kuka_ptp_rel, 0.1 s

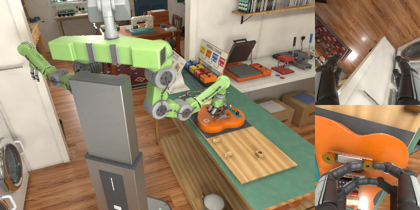R joints 39 -10 61 60 132 144 -54, 430 -436 83, 9 11 -99, -78 62 0, 19, tips 20 -16 131, 18 18 131, -18 6 129, -18 -5 129. L joints 77 39 42 44 161 126 61, 332 791 305, 49 23 -84, -87 19 -45, 126, tips 18 74 147, 18 -74 147, -18 -74 147, -18 74 147. Torso joints 794. Base. Camera -884 -552 966, 79 31 -52, 33 -94 -5

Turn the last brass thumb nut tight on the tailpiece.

R: PTP_REL {A1 -0.15, A2 0.69, A3 -2.90, A4 3.38, A5 -0.19, A6 -0.81, A7 12.41}
R: GRIP(3.6)
